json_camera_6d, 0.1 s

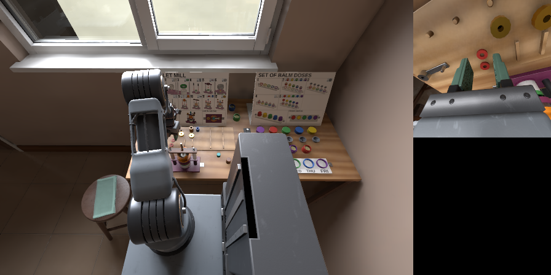R -187 -8 947, 0 58 81, 98 17 -12, 38. Base. Head -89 54. Camera 1547, 0 -58 -81
{"arm": {"position": [-0.187, -0.008, 0.947], "rotation": [0.206, -0.795, 0.571, 0.979, 0.166, -0.122], "gripper": 0.038}, "base": [0.000, 0.000, 0.000], "head": [-1.550, 0.948]}

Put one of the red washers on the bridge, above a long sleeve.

{"arm": {"position": [-0.187, -0.006, 0.950], "rotation": [0.210, -0.798, 0.566, 0.978, 0.170, -0.123], "gripper": 0.038}, "base": [0.000, 0.000, 0.000], "head": [-1.549, 0.948]}
